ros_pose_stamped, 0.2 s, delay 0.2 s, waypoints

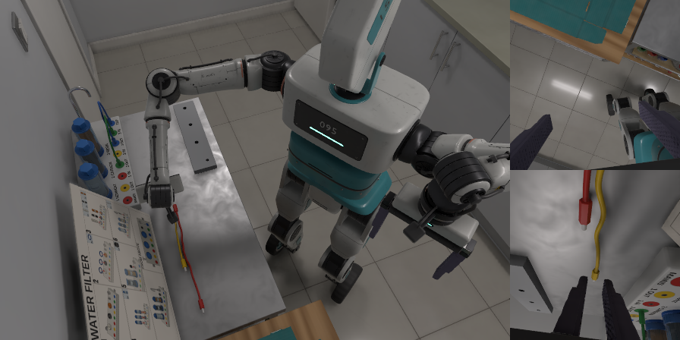R 402 -425 899, -37 -61 -71, 85 -52 0, 23. L 325 297 1228, 0 0 -100, 0 -100 0, 128. Base. Camera 770 267 1962, -46 -36 -81, -63 78 0
right_pose: {position: {x: 0.4022, y: -0.4248, z: 0.8988}, orientation: {x: 0.806, y: 0.452, z: -0.334, w: 0.189}}
right_gripper: {position: 0.0229}
left_pose: {position: {x: 0.3255, y: 0.2972, z: 1.2280}, orientation: {x: 1.000, y: 0.000, z: 0.000, w: 0.000}}
left_gripper: {position: 0.1280}
base: {forward: 0.0000, left: 0.0000, turn_left: 0.000}

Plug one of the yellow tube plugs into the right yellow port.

right_pose: {position: {x: 0.3865, y: -0.4503, z: 0.8698}, orientation: {x: 0.803, y: 0.456, z: -0.332, w: 0.190}}
left_pose: {position: {x: 0.3260, y: 0.2956, z: 1.2280}, orientation: {x: 1.000, y: 0.000, z: 0.000, w: 0.000}}
